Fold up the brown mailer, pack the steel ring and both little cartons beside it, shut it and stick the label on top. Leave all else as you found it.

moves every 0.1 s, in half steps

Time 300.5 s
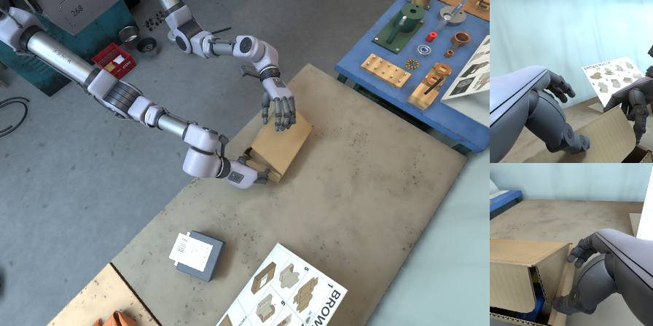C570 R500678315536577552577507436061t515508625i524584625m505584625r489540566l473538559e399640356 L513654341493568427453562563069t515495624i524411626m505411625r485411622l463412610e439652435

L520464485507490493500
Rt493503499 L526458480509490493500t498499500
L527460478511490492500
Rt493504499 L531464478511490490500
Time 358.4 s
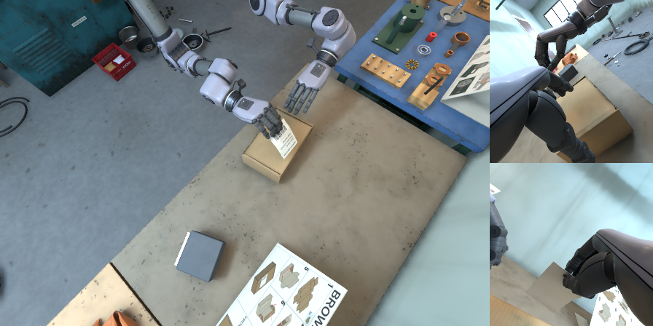C570 R515649334563564456553423464000t515541623i521553624m505551625r489549621l471549609e427664424 L536665370477593471559538571096t515512623i526396625m505394626r484394622l460398603e510635458

R503516504 L501560504
R501520506 L501572506
R501520506500498500500 L501566504500498500500
R502514502 L500546502
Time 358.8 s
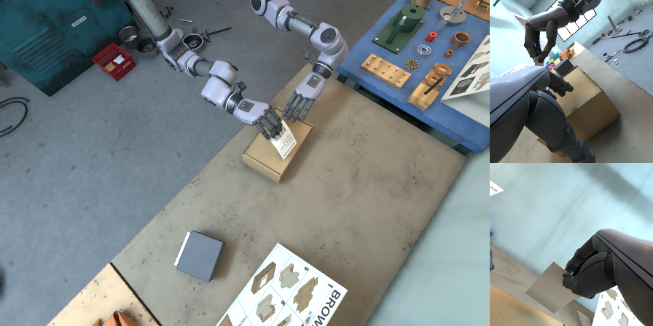C570 R516653335563564457553424464000t515541623i521553624m505551625r489549621l471549609e426664425 L536679370476593471558538572096t515512623i526396625m505394626r484394622l460398603e511636459

R502508500 L500526502500500500500
R500504500 L502516502
R500506500 L502516500
R500506500 L500516500
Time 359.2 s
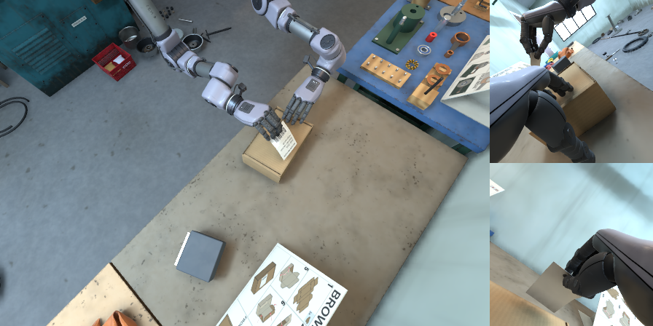C570 R516655335563564457553424464000t515541623i521553624m505551625r489549621l471549609e425665425 L536683371476593471559538572096t515512623i526396625m505394626r484394622l460398603e512635459

R500508500 L498514500
R494518503 L498512500i500498499
R489530508 L498510500
R483534510
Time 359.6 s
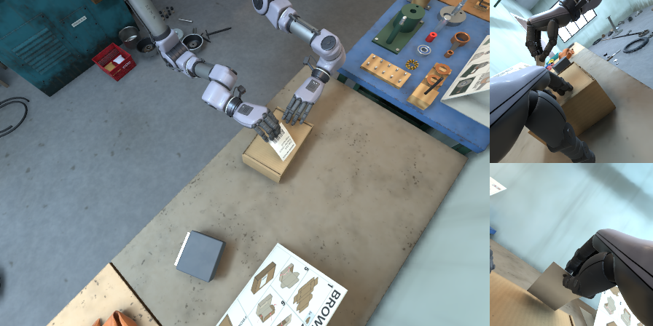C570 R515659336563564457553424464000t515541623i521553624m505551625r489549621l471549609e423665426 L536684371476592469559539571096t515512623i526395625m505392625r484394622l460398603e512635459

R480532513502500502500 Lm500503500
R478532515505500505500t502511496i499491496m500493496 Li500498499
R480532513505500507500 Lm500504501
R483532510508500511500
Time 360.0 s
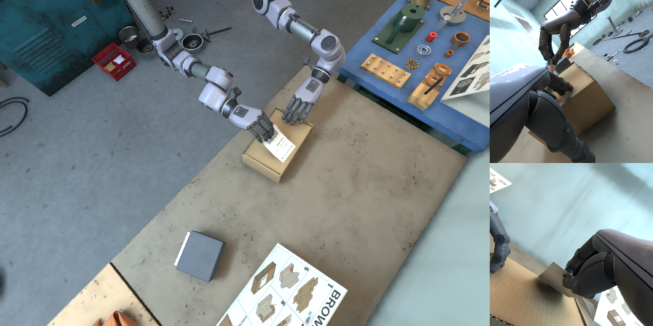C570 R510667339560568459557427461000t515541623i521552624m505551625r489549621l471549609e419667429 L536684371476592469559539571096t515512623i526395625m505392624r484394622l460398603e512635459

R485534510508500513500
R487536508508500513500
R489536508510500513500 Lm500505502
R494520503 Li500497499
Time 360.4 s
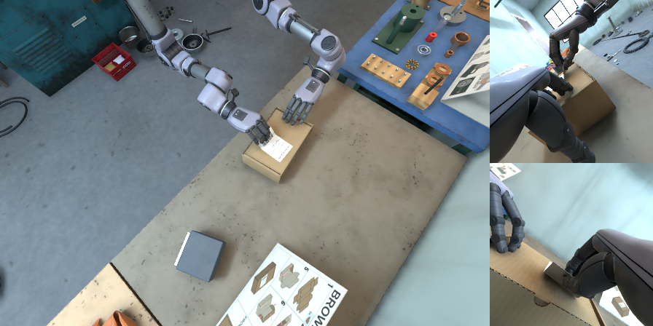C570 R507674341554576464563435457000t515541623i521552624m505551625r489549621l471549609e418667431 L536684370476592469559539571096t515512623i526395625m505392625r484394622l460398603e512635459

hold
R498500500500500502500 Lm500506501
R498500500
Li500501500
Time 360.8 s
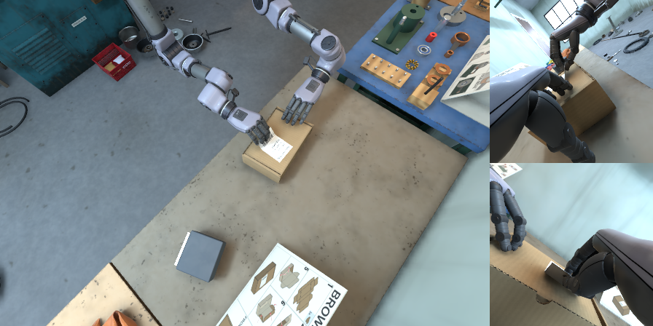C570 R507674341553577464564436457000t515541623i521552624m505551625r489549621l471549609e418667431 L536684371476592469559539571096t515512623i526393624m505392625r484394622l460398603e512635459

Lm500507502
hold
Rt501511496r500498499 Lm500507502
R498500500505500505500t500506498i500496498m500497498r500499500 L498510500
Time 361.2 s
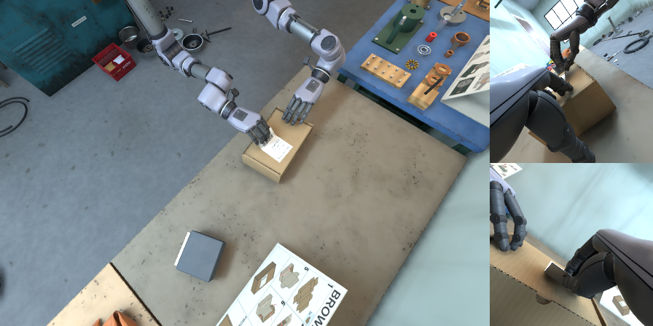C570 R507674341553577464564436457000t515541623i521552624m505551625r489549621l471549609e418667431 L536684370476592469559539571096t515512623i526396625m505393625r484394622l460398603e512635459

R498500500512500517500t500501500i500500501m500499500r500501500 L498516500
R500498498517500524500t500499500i500501500m500501500l500501500 L498518502
R503498496518500526500m500501500
R505498495518500528500t500499499i500501499r500502500l500502500 Lm500508502
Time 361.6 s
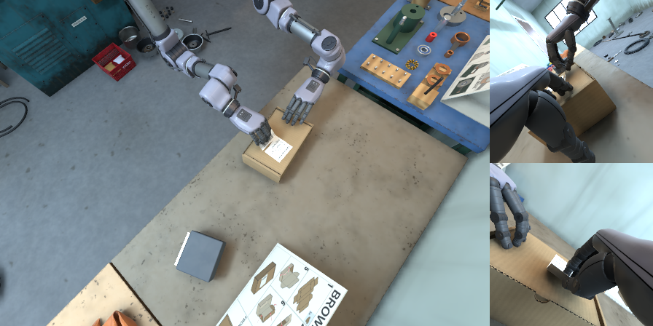C570 R507675341539589474573454451000t516539624i521554624m505552625r489550621l471550609e423665427 L536684370475591468559540570096t515512623i526395625m505392625r484394622l460398603e513635460

R505496495520500528500t500499500i500501500m500501500l500502500
R507498493520500528500t500495500i500505500m500505500r500506500l499505500 Li500498499
R507500493518500528500t499489501i501509501m500511500r499511500l497512501 Lm500509502
R507502495518500528500t499483500i501513501m500513500r499515501l497516501
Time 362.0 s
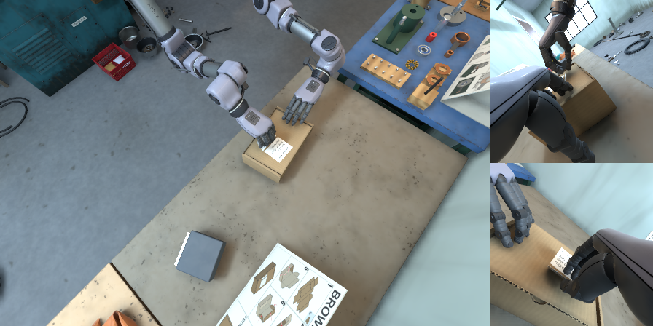C570 R509675340519597487581477446013t516532624i522560625m505560625r488559621l469559609e433661420 L536684370475591468559541570096t515512623i526395624m505392625r484394622l460398603e513635460

R507502495518500526500t498480500i501513501m500514500r499510500
R507502493518500526500t499480499i501513500m500512500r499511500l497512500
R505504493518500528500t499480498i501512500m500512500r499511500l497512500
R500502498518500526500t498481498m500509500r499512500l498511500 Lm500510502
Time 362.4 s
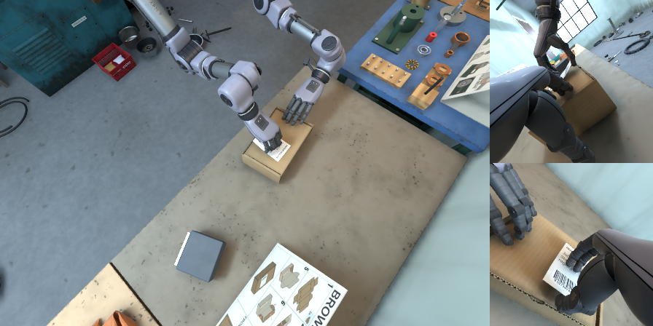C570 R509676339502600499583498444048t515512623i523575625m505574625r487572621l466573610e442654412 L536684370475591468559541570096t515512623i526395624m505393625r484394622l460398603e513635460

R496500503515500522500t499488499
R495502505510500515500t500497500
R495504505505500507500t501496501
R495506505t501505502
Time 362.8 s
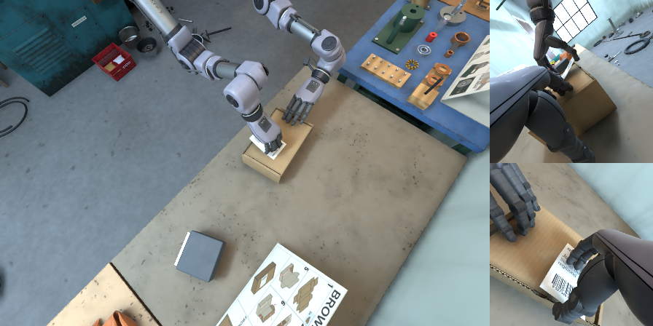C570 R508676340490599507582512444064t515501623i523579625m505579625r486579621l465580610e445651409 L536684370475591468559541570096t515512623i526395625m505393625r484394622l460398603e513635460

R495504505t501506502i500498500m500499500r500498500l500498500 Li500497498m500510502
R493504505t501513502i500494500m500497500r500500501l500500499
R493504505t501518500i499491499m500495499 Li500496498m500511503
R494502503t500517499i499492499r500501500
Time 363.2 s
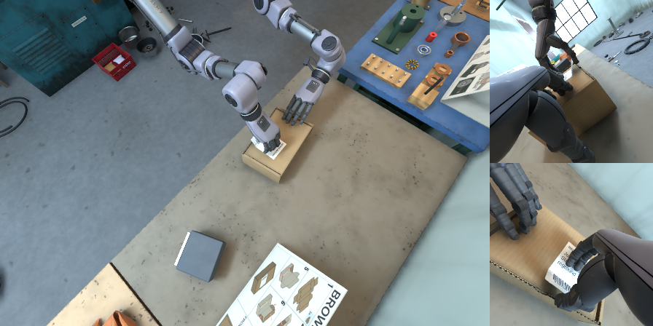C570 R507676341490599507582512444048t516513625i523575625m505577625r486579622l465579609e445651409 L536684370475591468559541570096t515512623i526395624m505393625r484394622l460398603e513635460

Rt500514498l500501500 Li500496498
Rt499497500i501506501m500503501r500499500l500499501 Li501495497
Rt499491501i501509501m500505501r500501500l500500501
Lm500512502
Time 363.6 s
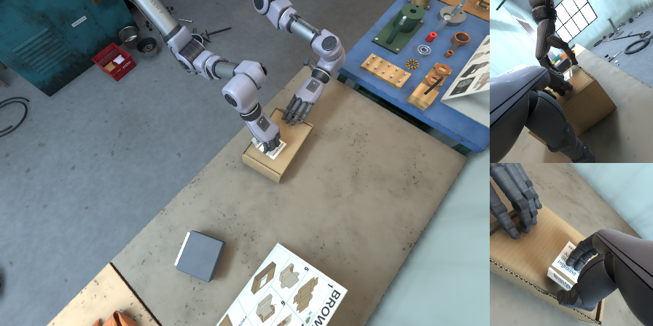C570 R507676341490599507582512444046t515517625i523577625m505578625r486579622l465579610e445651409 L536684370475591468559541570096t515512623i526393624m505392625r484394622l460398603e513635460

Rr500501500 Li500497499
Li500500501
R496502503 Lm500513502
hold
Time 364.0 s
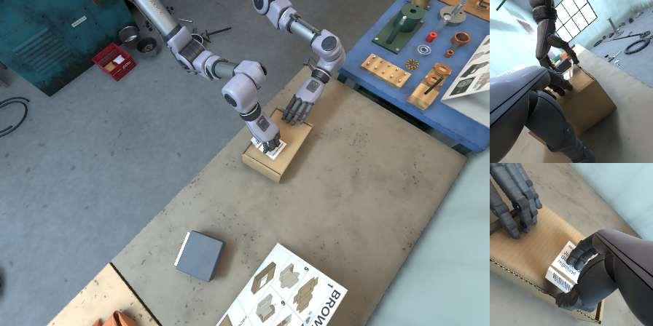C570 R507676341490599507582512444050t515514625i523579625m505579625r486580622l465580610e444651410 L536684370475591468559541570096t515512623i526394624m505393625r484394622l460398603e513635460

hold
R498500500
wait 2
R496502501
R478502505
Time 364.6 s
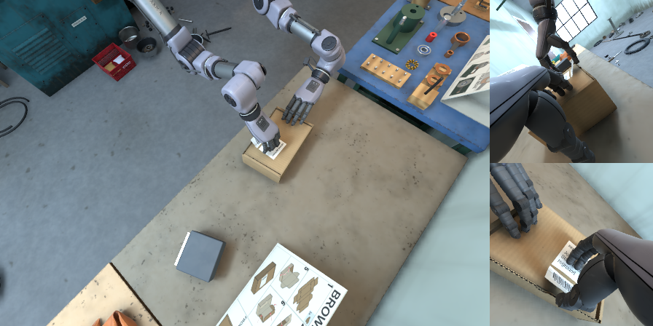C570 R507676341490599507582512444050t515514625i523579625m505579625r486580622l465580610e444652410 L536684370475591468559541570096t515512623i526394624m505393625r484394622l460398603e513635460

R461504509 Li500501501m500513503
R451508511500500502500
R457506514
R481506525
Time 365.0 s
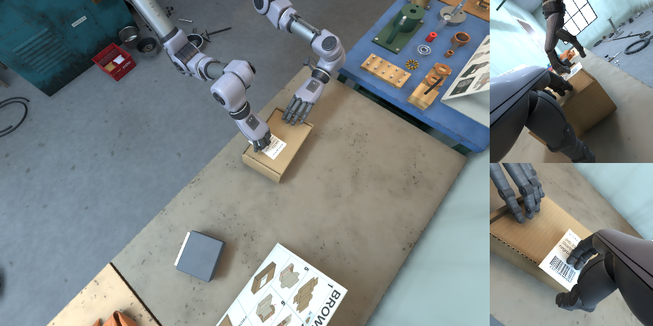C570 R498677343490599506582512444050t515514625i523580625m505579625r486580622l465580610e438656412 L536684370475591468559541570096t515512623i526394624m505393625r484394622l460398603e513635460

R506504533i500499500 Lm500514502
R524504531 Lm500513502
R533506518i500499500
R536506497
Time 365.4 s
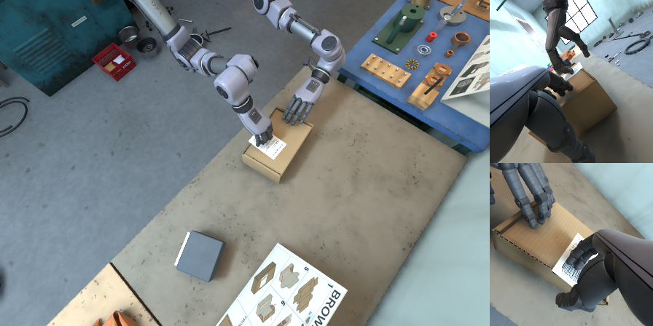C570 R502677348490599506582512444049t515514625i523579625m505578625r486580622l465580610e442656416 L536684370475591468559541570096t515512623i526395624m505393625r484394622l460398603e513635460

R536506483
R537508477i500503501
R539508475i500505501m500502501
R539510477i501508501
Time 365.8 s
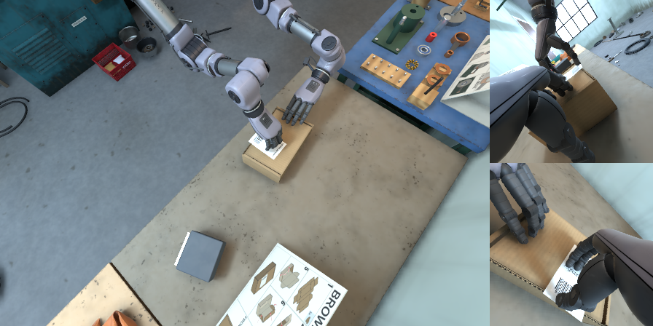C570 R510677343490599506582512444046t515514625i523573625m505577624r486580622l465580610e447651412 L536684370475591468559541570096t515512623i526395624m505394625r484394622l460398603e513635460

R539510477i501510501m500504502
R539512477i501511501
R535512475i501513501m500506502
R523512473i501513501
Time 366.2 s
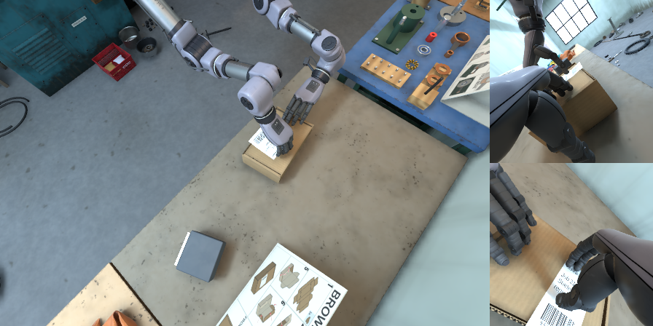C570 R519676337490599506582512444046t515514625i523574625m505576625r486580622l465580610e452644406 L536684370475591468559541570096t515512623i526395624m505394625r484394622l460398603e513635460

R508512469i501514501m500508502
R489510465i501512500m500507501 Li500499500
R471510468i501512500m500507501
R462510491
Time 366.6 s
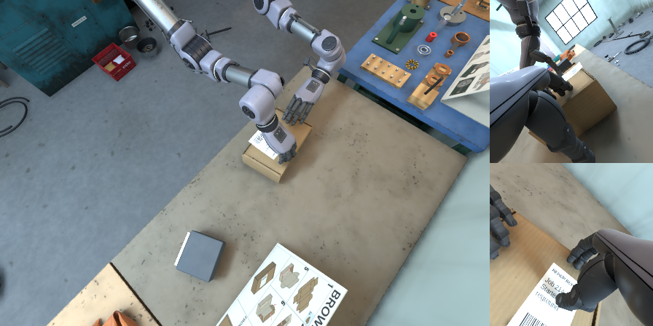C570 R518676330491599506583511445054t515514625i524585625m505582626r486580622l465580610e452641400 L536684370475591468559541570096t515512623i526395624m505393625r484394622l460398603e513635460

R457508514i500503500
R455506528i500498500m500500501 Lm500513502
R456504532i499493500m500497500
R458504530i499492501m500495500
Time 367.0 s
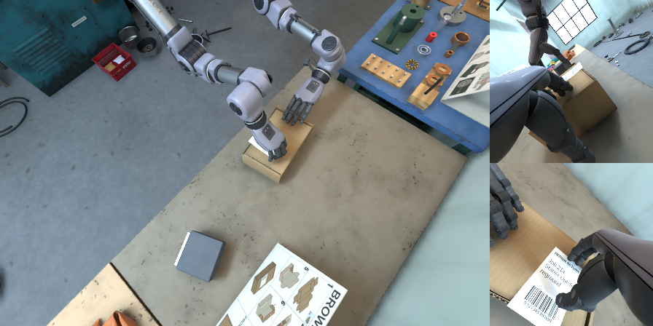C570 R510675334491599506582511444061t514514625i524586625m505594627r486580622l465580610e446648404 L536684370475591468559541570096t515512623i526395625m505394625r484394622l460398603e513635460

R460506530i499493500m500490500
R474504520m500492499
R491502507
Rm500494499
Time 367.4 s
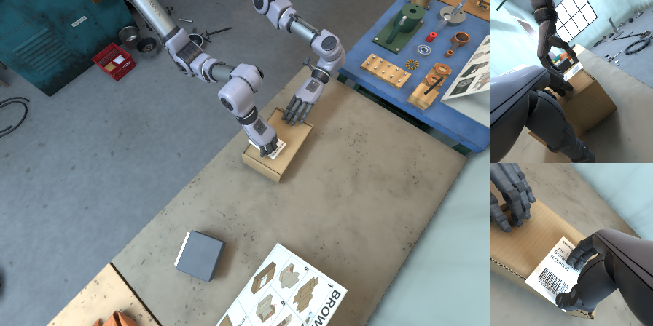C570 R504676338490599506582512444051t514514625i523579625m505580626r486580622l465580610e443652407 L536684370475591468559541570096t515512623i526395625m505394625r484394622l460398603e513635460

Rm500499499
Rm500501500
Rt501498499i500502500m500504500r500501500l500502500
R500498500t501495499i501506500m500507500r500505500l499505500 L498510502
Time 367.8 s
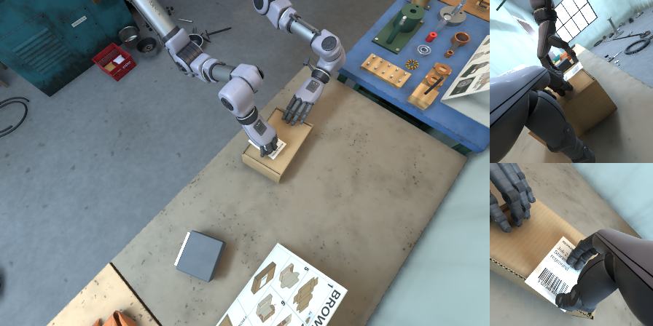C570 R504676338490599507582512444052t515513624i523580625m505580625r486580622l465581610e443651407 L536684370475591468559541570096t515512623i526395625m505394625r484394622l460398603e513635460

R500496500t500492500i501509500m500509500r499508500l498508499 L498506502506498499500i500498499
R498494500t500490500i501510500m500511500r499510500l499507499 L498500502504500499500
R498494502t500489500i501510500m500511500r499511500l499507498 L500498502502500498500i500499499
R500496502t500488500i501510500m500511500r499511500l498507498 L502494502500500498500
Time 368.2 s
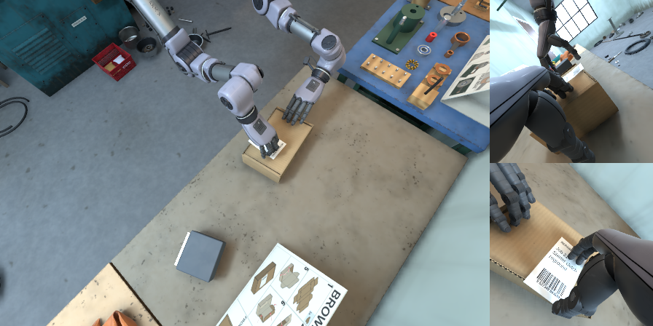C570 R504675337490599507582512444077t515501624i525593625m505593625r485593622l463590608e443651406 L536683370475591467559541570096t515512623i526397625m505400627r484394622l460398603e512635459

R498488502497500496500t500488500i501507501m500511500r499510500l498508497 L500488500m500506500
R491462507490500485500t500489499i501507500m500511500r499511500l498509496 L500468500m500502500
R483438512485500476500i501506499m500508500l498507496 L500448500m500494499
R484434514480500470500i501506499 L503442506m500490499
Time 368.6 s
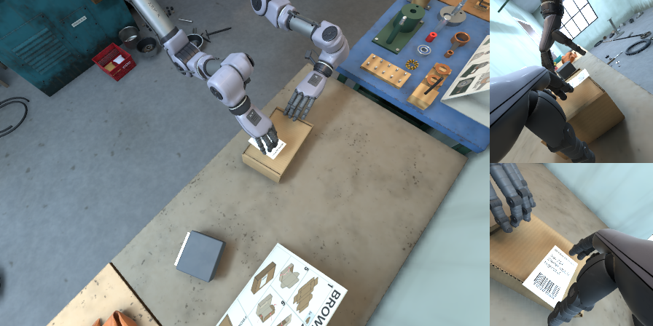C570 R503665339503600498583497444096t515489623i526602625m505605625r484606622l461599605e440654409 L536675370475591468559541570096t515512623i526398626m505402626r484394622l460398603e511636460

R490440513480500468500 L508444513m500491499
R496450513480500470500t500499500 L515450522m500494499
R498452512480500470500 L520454528
R498454512480500470500 L522454531
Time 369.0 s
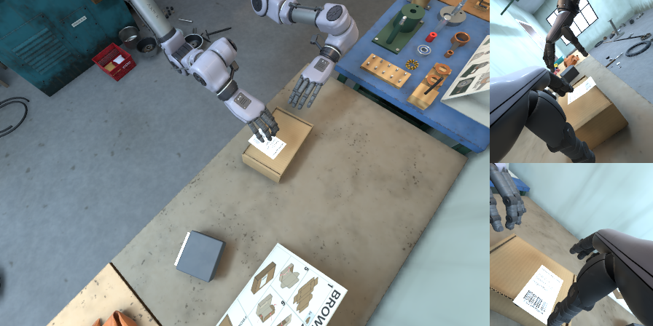C570 R502653341525595483579470446096t515488623i526605624m505606625r484606622l461599605e434659415 L540664375476591468559540570096t515512623i526398626m505394625r484394622l460398603e512638461

R497458510482500472500 L520458530
R499474506490500483500 L512476517
R500492502497500494500 L503494504
hold
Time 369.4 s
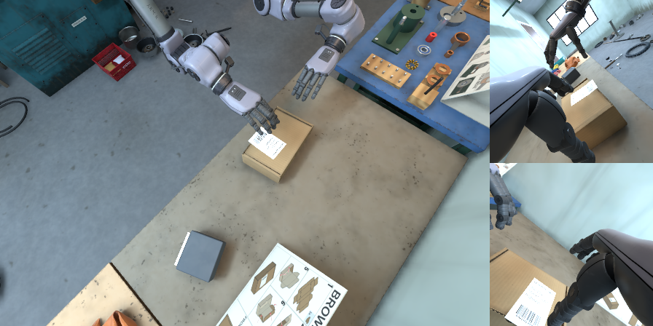C570 R502648342535591477575458449096t515488623i526605624m505606625r484606622l461599605e431661419 L542659378476591468559540570096t515512623i526398626m505394625r484394622l460398603e513639463

hold
R500502500500500500500
hold
hold
L498500500
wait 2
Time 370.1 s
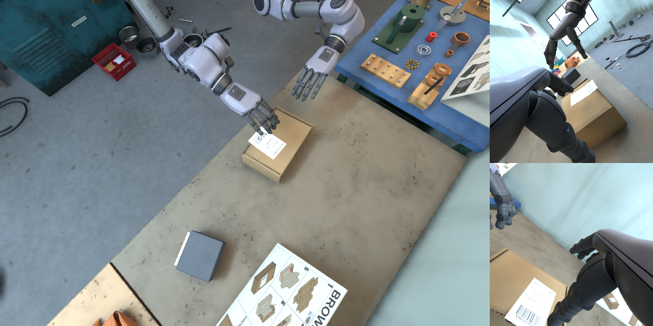C570 R502649342535591477575458449096t515488623i526605624m505606625r484606622l461599605e431661419 L541659378475591468559540570096t515512623i526398626m505394625r484394622l460398603e513639463

hold
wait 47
R498502502t500502501i500498501l500501500 L500502498
R493510507495502495500t500505501i499493501m500496500r500497500l501496502 L495510495
R487518512493504491500t500508501i499490501m500493500r501493500l502493503 L493516491
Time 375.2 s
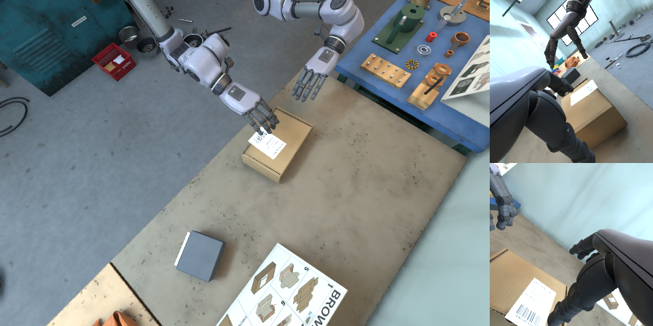C570 R502649342535590476575457449096t515489623i526604625m505606625r484606622l461599605e430662421 L541659378475591468559540570096t515512623i526398625m505394625r484394622l460398603e513639463

R486524516492504489500t500510501i499490500m500490500r501490500l502491504 L489520491502500500500
R486524514490504487500t500511500i499494499m500489500r501490500l502491503 L490520487
R486522514490506487500t500511500i500494499m500489500r501490500l502492502 L492520487
R486522514490506489500t500511500i499493500m500489500r501490500l502491500 L492520489502498500500
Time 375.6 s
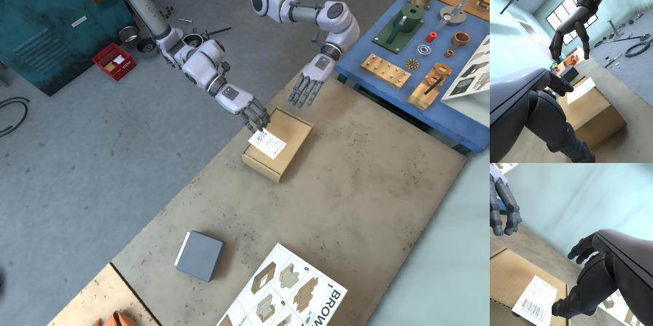C570 R499654345543584468568447450073t515503624i525591626m505592625r485593622l464586610e423666431 L539664375475592469559540570096t515512623i526398625m505394625r484394622l460398603e512638462

R486524516490504489500t500511500i499490500m500489500r501489500l502491500 L492520489
R486524514490504489500t500511500i499490500m500489500r501489500l502491500 L490520487
R486524514490504487500t500510500i499489500m500489500r501489500l502491500 L490520487502500500500
R486524514490504487500t500510500i499489500m500489500r501489500l501496500 L490520487
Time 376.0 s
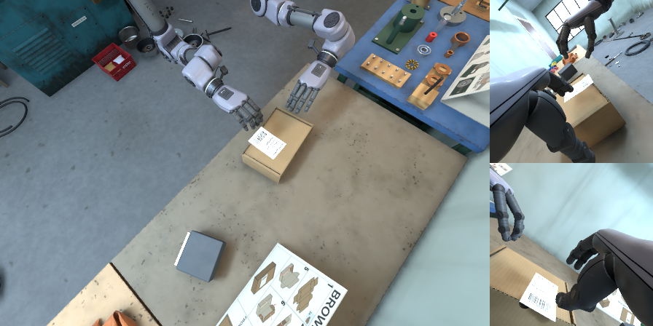C570 R496659348549578461561437452047t515516624i523579626m505578625r486579622l466574610e417668440 L537669373475592470558539572096t515512623i526397625m505394625r484394622l460398603e511637460

R489526512492504489500t500505500i499493500m500493500r500494500 L492520489502500498500
R493528507492504489500t500504499i500497499m500499499r500494499l501497500 L493520491
R498532502490502487500t500499500i500498500m500499500r500498500l500499500 L495522493
R502536500490500487500t500502500i500497500m500497500r500497500l501497500 L497524496
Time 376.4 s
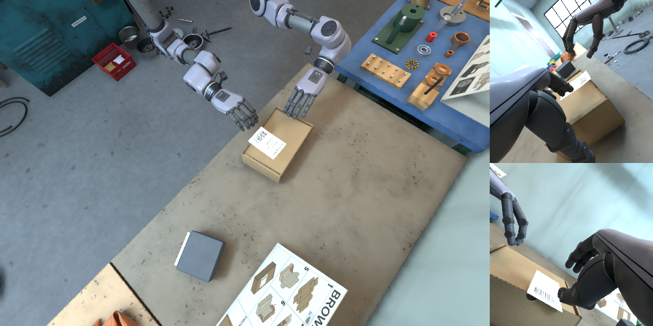C570 R495665349554571454554429454034t515522624i523571625m505572625r487571622l467571610e411668446 L536673370476593471558538572096t515512623i526397625m505394625r484394622l460398603e510636459

R502536498490498489500i500499500m500500501r500498500 L500524500
R502536498488500489500t501510498i500495499m500498499 L500526500
R502536498488500487500t500502500i500499500m500498500 L500526500
R502534500490500489500t500503500i500498500m500498500 L500524500
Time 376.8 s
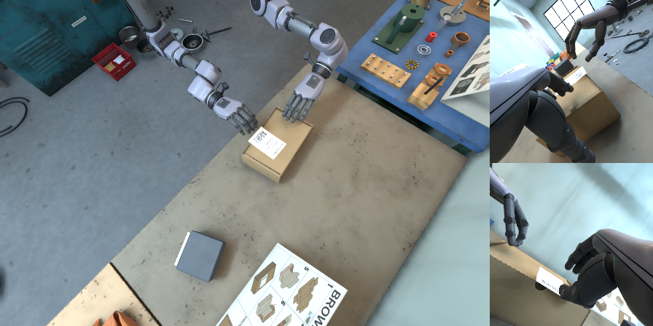C570 R495671349559563450549422460027t516527624i522568625m505570625r487569622l467570610e407669447 L535678370476593471558538572096t515512623i526397625m505394625r484394622l460398603e511636459

R503524496495500493500t500507499i500496499m500497500 L500518500
R505512495t500499500i500499500m500500501 L500512500
R505506495i500502500m500500501 L502512500
R505506495t499494501i500503501m500501500 L502512500
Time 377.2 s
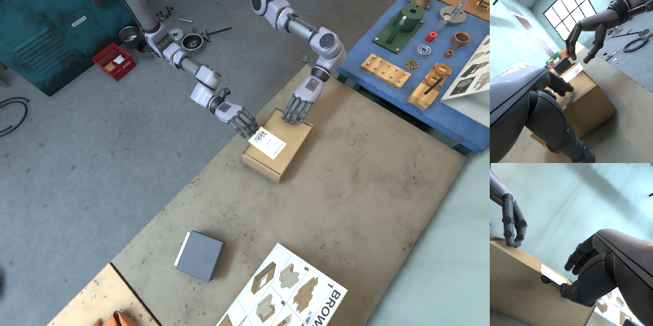C570 R496676348562558448545419463024t516528624i522567625m505569626r487569622l467570610e406669446 L536682370476593471558538572096t515512623i526397625m505394625r484394622l460398603e511636459

R505508495500500498500 L500510500
R505508495498500498500 L500508500
R505508495 L500512500
R505508495 L498514500i500497499
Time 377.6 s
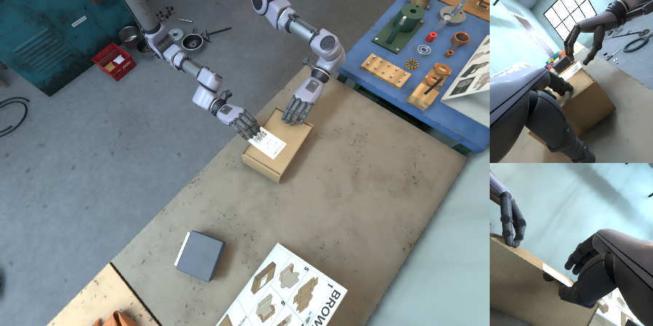C570 R497677347563557447544418463028t515525624i522568626m505569625r487569622l467570610e406669444 L536684370476592470558538571096t515512623i526396625m505392625r484394622l460398603e512635459

L498512500
Lm500503501
hold
Lm500505501
Li500501500m500505502
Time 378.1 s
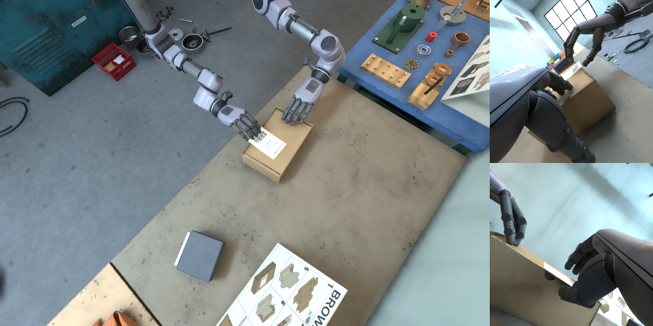C570 R498678347563557447544418463028t515525624i522568626m505569625r487569622l467570610e406669444 L536684370476592469558539571096t515512623i526393624m505391624r484394622l460398603e512635459

Lm500506502
hold
Li500501501m500507502
hold
Li500502501
Lm500508503
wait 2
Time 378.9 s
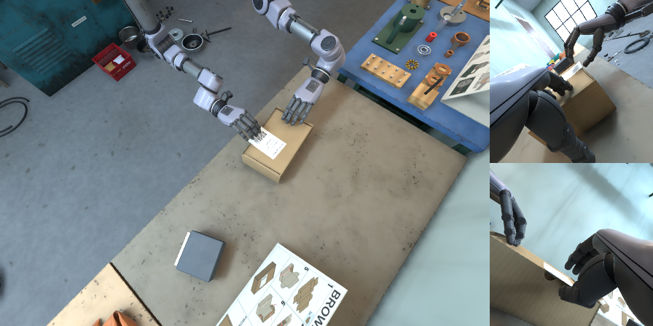C570 R498678347563557447544418463028t515525624i522568626m505569625r487569622l467570610e406669444 L536684370475592469558540571096t515512623i526394624m505392625r484394622l460398603e512635459

Lm500508502
Li500502500
Lm500509501
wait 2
L498512502i500501501
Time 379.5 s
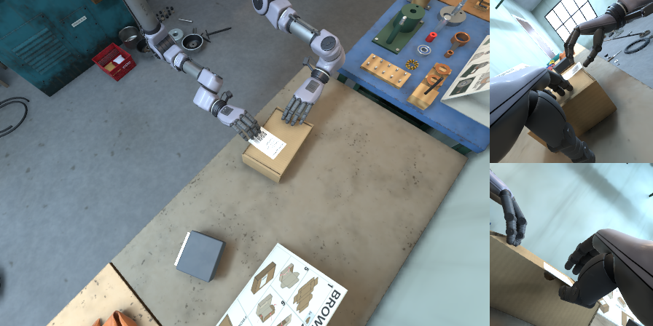C570 R498678346563557447544418463028t515525624i522568626m505569625r487569622l467570610e406669444 L536684370475592469558540571096t515512623i526395624m505393625r484394622l460398603e512635459

hold
R500500500 Li500501500m500509502
R504500497 Li500502500
R507498495
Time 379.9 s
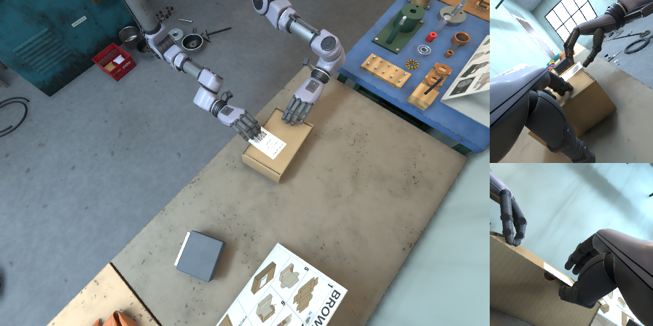C570 R498678346563557447544418463028t515525624i522568626m505569625r487569622l467570610e407669443 L536684370475592469558540571096t515512623i526396625m505393625r484394622l460398603e512635459

R507496493 Lm500509502
R505496495 L498514502i500499499m500509502
R502494498
R500490500 Li500498499
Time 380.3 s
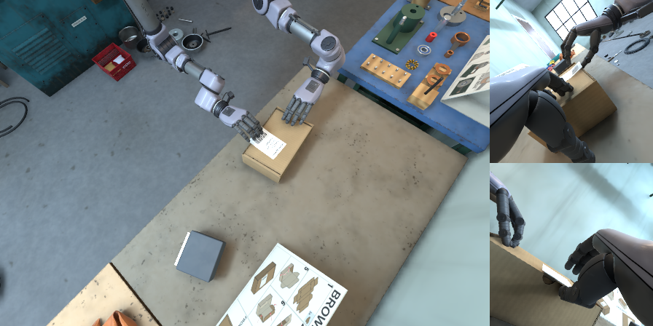C570 R500677345563557447544418463028t515525624i522568626m505569625r487569622l467570610e408669442 L536684370475592468558540571096t515512623i526397625m505393625r484394622l460398603e512635459

R502488500
R504490499 L498516502
R504490497 Li500497499
R503490496500500498500
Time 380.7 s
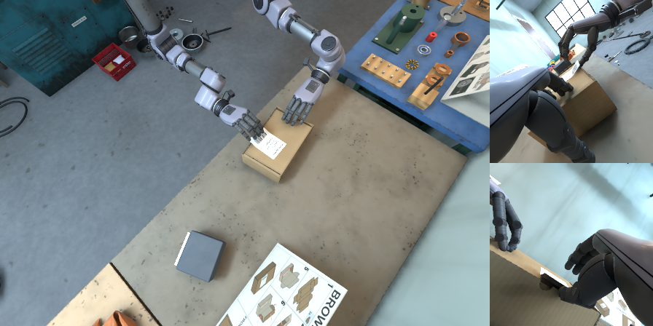C570 R500674345563558447544418463029t514524624i522568626m505569625r487569622l467570610e409669442 L536684370475591468558540570096t515512623i526396625m505393625r484394622l460398603e512635459

R505492493t501501500 L498516502i500497499m500510502
R509494491t501503500
R511496490500500500500 L496516503
R509500493t502506499
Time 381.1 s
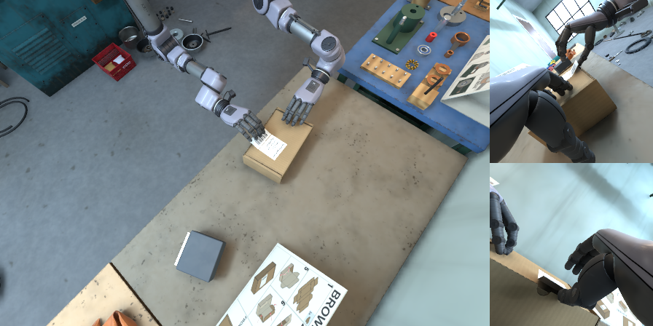C570 R501673344563557447544418463033t514520625i522568626m505569625r487569622l467570610e411669441 L536684370475591468558541571096t515512623i526394624m505392625r484394622l460398603e513635459

R507500495t502508499
Rt503509499 Lm500512502
Rt503510499
R504500499t504511498
Rt504512498 Li500501500m500513502
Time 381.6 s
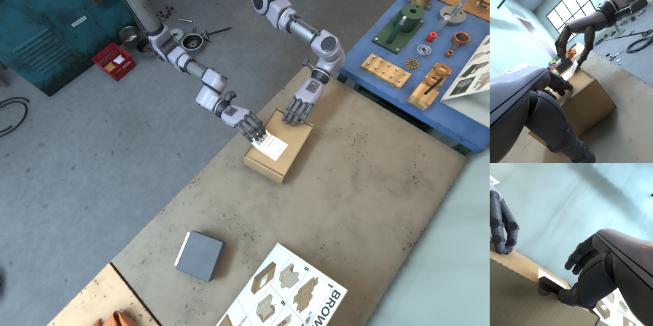C570 R502673343563558448545418463033t513521625i522568626m505569625r487569622l467570610e411669440 L536684369476591468557540571096t515512623i526393624m505392625r484394622l460398603e512635459

Rt504513498
Rt505513498
Rt505514498 Lm500513503
Lm500513503
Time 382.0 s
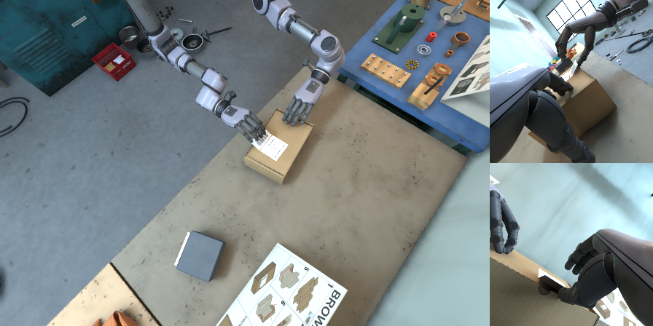C570 R502673343563558448545418463030t514523625i522568626m505569625r487569622l467570610e411669440 L536684369476591468557541571096t515512623i526396625m505393625r484394622l460398603e512635459

Rt505514497
Lm500513502
Li500498499
Rt504513497
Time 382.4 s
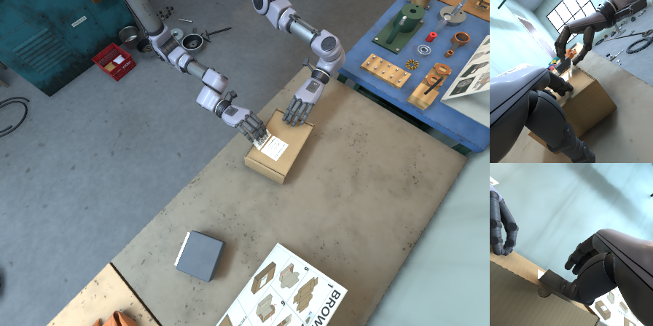C570 R503673343563557448544418463019t518535622i522568626m505569625r487569622l467570610e412669440 L536684369475591468557541571096t515512623i526396625m505393625r484394622l460398603e512635459

Rt498495501 Li500497499
Rt497491502
Rt497490502
Lm500514502
